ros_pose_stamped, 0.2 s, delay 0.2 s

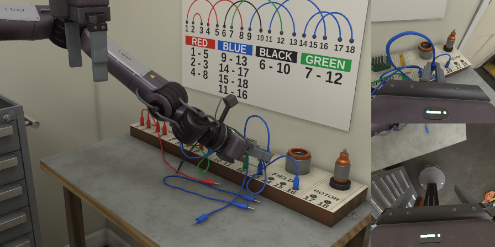R 303 -52 379, 0 0 -100, 0 -100 0, 110. L 732 -17 110, 86 -24 -45, -26 -97 1, 11. Base. Camera 106 -675 512, 49 80 -34, 85 -52 0
right_pose: {position: {x: 0.3033, y: -0.0525, z: 0.3792}, orientation: {x: -1.000, y: 0.000, z: 0.001, w: 0.000}}
right_gripper: {position: 0.1100}
left_pose: {position: {x: 0.7320, y: -0.0170, z: 0.1100}, orientation: {x: 0.844, y: -0.109, z: 0.519, w: 0.074}}
left_gripper: {position: 0.0112}
base: {forward: 0.0000, left: 0.0000, turn_left: 0.000}

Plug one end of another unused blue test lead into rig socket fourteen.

right_pose: {position: {x: 0.3035, y: -0.0536, z: 0.3789}, orientation: {x: -1.000, y: 0.000, z: 0.001, w: 0.001}}
left_pose: {position: {x: 0.7447, y: -0.0152, z: 0.0833}, orientation: {x: 0.842, y: -0.112, z: 0.524, w: 0.071}}
left_gripper: {position: 0.0003}
